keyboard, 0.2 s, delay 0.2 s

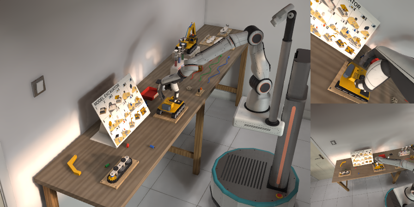R 83 1321 2194, -1 100 0, -88 -1 47, 63, tips 21 24 176, 34 109 178, 9 108 178, -14 58 93, -31 55 84. Base. Camera 1447, 0 53 85, 100 0 0

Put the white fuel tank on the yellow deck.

> a3 f4 w44 q3
